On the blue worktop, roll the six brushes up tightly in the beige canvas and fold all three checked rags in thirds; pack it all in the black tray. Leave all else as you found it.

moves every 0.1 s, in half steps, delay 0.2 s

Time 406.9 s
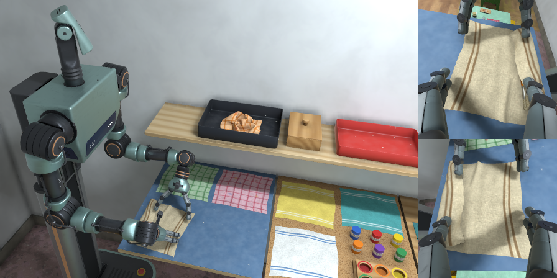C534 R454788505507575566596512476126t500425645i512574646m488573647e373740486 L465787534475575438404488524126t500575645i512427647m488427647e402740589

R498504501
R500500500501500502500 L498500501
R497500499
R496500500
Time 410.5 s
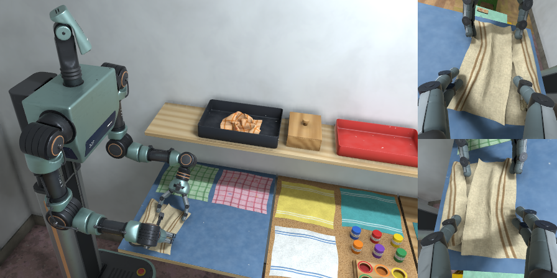C534 R454789505503574567596517477093t500444649i512557649m488552650e376740485 L465788534472574439404483524091t500555649i512443649m488449649e405740589

R514506496499500498500t500507499i500493499m500500499 L515506498500500496500t500492499i500507499m500502499
R510506497498500497500t500504499m500501499 L511506498500500496500t500494499i500506499m500501499
R507508496497500490500t500507498i500493499m500499499 L507506500498500492500t500506498i500497498m500491498
R503510498496502486500t500494498i500503499m500509498 L503508501497500488500t500507498i500496499m500489498
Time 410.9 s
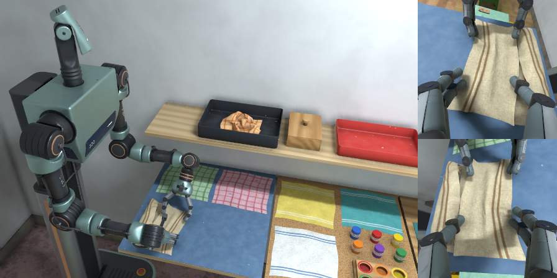C534 R458789504505574567596515477079t500452648i512550648m488545648e378740484 L468789533474575439404486524077t500547647i512451648m488456648e407739588

R500512500495502484500m500512498 L500510500496500481500m500487498
R497512499494500482500m500515498 L498512501495500480500m500489499
R497512499493500481500i500503499m500513498 L498512501495498480500t500501500m500491499
R498512501494500482500m500510499 L498510501496498481500
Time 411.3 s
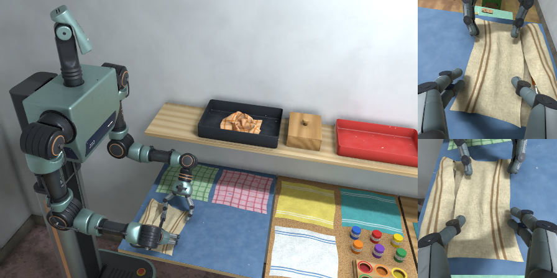C534 R458791504513575564597503476084t500448646i512551647m488548647e373740485 L469791533482575437403497524087t500553645i512448647m488448646e402740589

R498506501498500489500 L498506501498500489500m500497500
R500502500500500496500m500502500 L500502500m500500501
Rm500495501 Lm500505501
Ri500499500m500494501 Lm500506501
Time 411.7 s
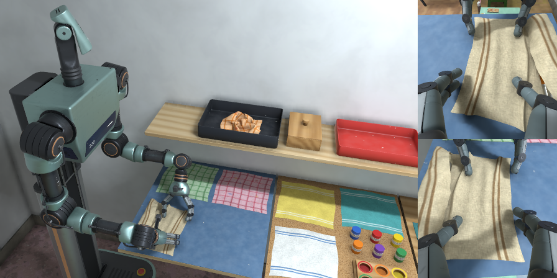C534 R458792503521575563597493477092t500447645i512553646m488559645e370739486 L469792533490575435403507524092t500553645i512448647m488441646e399739590

Rt500502500m500496501 Lt500499500m500502500
R498504501t500507500i500495500m500495501 L498504501t500495501i500504500m500503501
Rt500511501i500492501m500493501 L497504502t500489500i500508500m500507501
R498504501t500516500i500489500m500489501 Lt500484500i500511500m500511501
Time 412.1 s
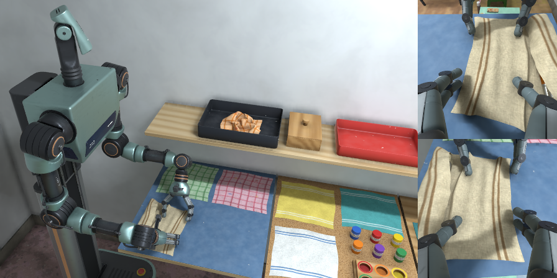C534 R458792503520575563597493477090t500446645i512552646m488554646e370739486 L469792533489575435403507524090t500554645i512448647m488445646e399739590

R498504501t500515500i500491500m500489501 L497504499500500496500t500485500i500509500m500511501
R497504502t500512499i500492499m500490500 L496504500t500489500i500508500m500511500
R494504501499500498500t500508500i500494500m500490500 L494504501t500491499i500507499m500510499
R492504502t500509499i500491499m500486499 L494504501t500492499i500506499m500509499
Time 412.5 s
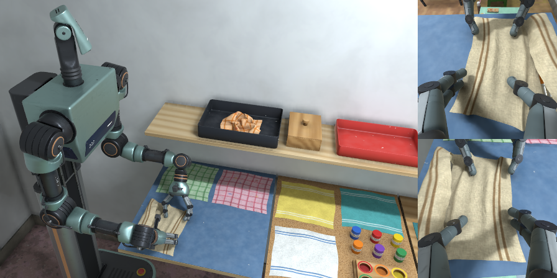C534 R458792504521575563597492477067t500460645i512541647m488549647e369739487 L468792533490575435403508524069t500541645i512458647m488452647e397739590

R492504502t500506499i500494499m500489499 L494504501t500492499i500508499m500511499
R492504502500500500500t500498500i500501500m500494500 L492504502500500500500t500497500i500504500
R490504503t500492501i500505501m500497500 L490502503500500500500m500508500
R489502502500500500500t500491501i500506501m500498500 L488502503500500500500t500504501i500497501m500504501
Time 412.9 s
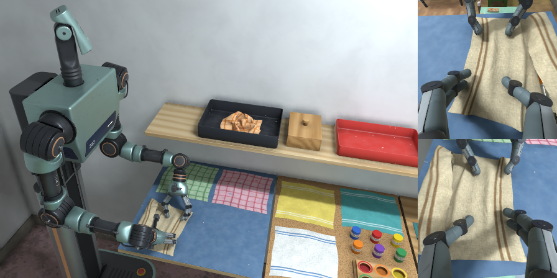C534 R457792504522575562597490477051t500469644i512533646m488541646e367739487 L468792533491575435403509524053t500532645i512466646m488458646e396739590

R488502503t500495501i500500501m500494500 L489502502t500505501m500503501
R489504502499500498500t500496501m500494500 L489502502499500498500t500506501
R490504503t500502501i500495500 L488504503t500501501i500502500m500505500
R488504503498500497500i500495500m500495501 L486504504499500498500m500505500
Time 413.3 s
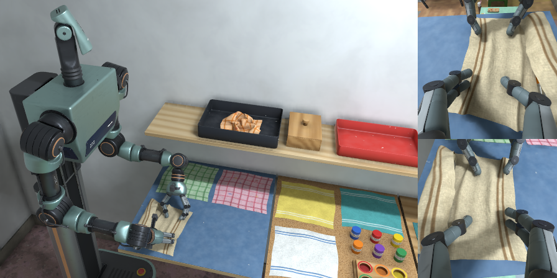C534 R455792504523575562597490476056t500465645i512538647m488538646e365739488 L466792534492575434403510524053t500533645i512465647m488461647e394739591

R488504503t500502500i500497499m500498500 L490504503501500497500t500499500m500502499
Rt500507499i500493499m500493499 Lt500494499i500506499m500506499
Rt500509498i500491498m500491498 Lt500492499i500508499m500507499
Rt500506499i500494499m500493499 Lt500505501i500500501m500502500
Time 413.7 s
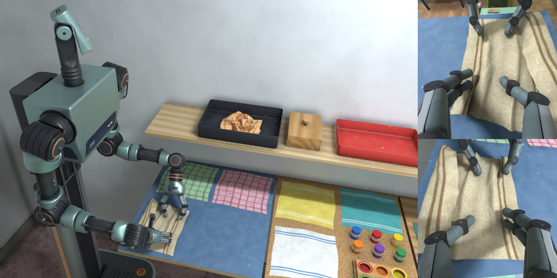C534 R453792505524575562596488476047t500470645i512533647m488534647e363738488 L464792534493575434404512523046t500530645i512467647m488466646e392739591

Rt500502500i500497500 L498502501i500497501m500501501
R498502501t500490502i500506501m500502501 Lm500500501
Lt500508501
Rm500503502 Lt500507501
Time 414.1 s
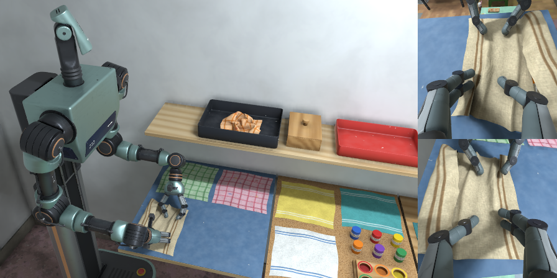C534 R454792504525575562596488477035t500476644i512526646m488530646e363738488 L465792534493575434404512524043t500529645i512469647m488468646e392739591

Rt500493501 Lt500507501
Rt500494501 Lt500507501
R498498501t500492501i500502500m500504500 L497494502498500501500t500507501m500499500
R497488499499500503500i500501500m500503500 L497480502496502500500
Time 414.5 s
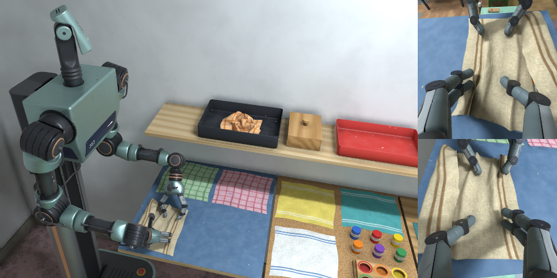C534 R453792505525575562596488476046t500469645i512532646m488532647e363738488 L464792534493575434404512523047t500532645i512468647m488468647e392739591

R497478499t500490501i500504500m500505500 L497468502492502498500i500499500
R499474498501500502500t500498500i500502500m500501500 L495468503491500496500t500499500i500498500m500498500
R499476498t500499500i500505501m500503500 L493472504491500496500t500497500m500499500
R498478497501500502500 L493474504490502494500t500498500m500498500
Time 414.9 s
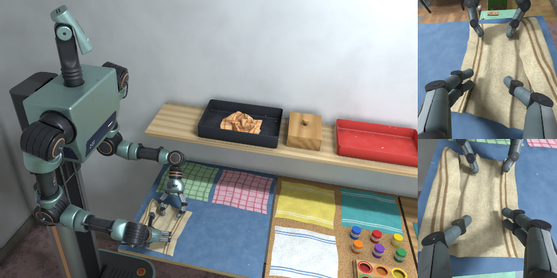C534 R453789504523575562597489476058t500460646i512534646m488536647e363738488 L464788534493572431404513524054t500538646i512468647m488467647e390738594

R498484497500500504500t500498500i500505500m500504500 L490478506490502494500i500499500m500499500
R497486495500500504500t500500499i500501500m500501500 L484482509490502494500i500499500
R497488495500500504500t500496500i500504500m500504500 L478484510491502492500m500499500
R496488493500500504500t500499500i500501500m500501500 L469486514490502490500
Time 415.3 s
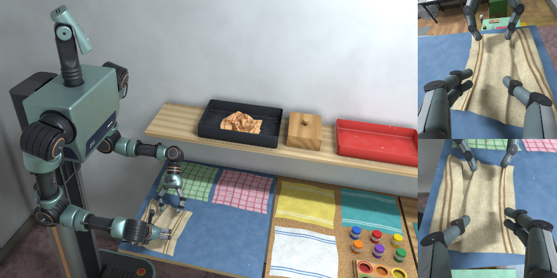C534 R453786504521576562597492476062t500460646i512539647m488538647e364738487 L462783535495568426405519523053t500536646i512466647m488466647e388738598

R493488492499500505500t500495501i500505500m500506500 L462488515489502488500i500499500m500499500
R493490492496500505500t500499500i500501500m500501500 L459490517489502488500
R493490492496500505500t500495500i500506500m500506500 L459492517490502487500t500501500i500498500m500499500
R492492493497500506500t500499500i500502500m500501500 L459496517491502484500i500499500
